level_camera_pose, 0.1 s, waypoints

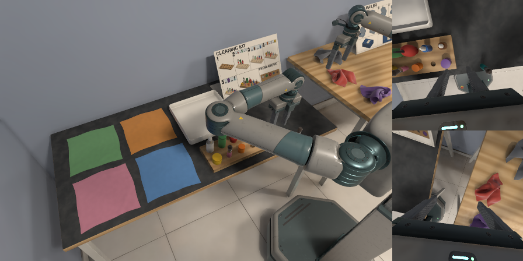R 742 810 1198, 0 100 0, 83 0 56, 128. L 351 872 802, -1 100 0, 90 0 43, 55. Base. Camera 1810, -3 75 66, 100 4 0
R686702550500600500583500556128 L588718451499600500590500543055 B500500500

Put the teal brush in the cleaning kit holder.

R686703550500600500583500556128 L609718454500600500590500543058
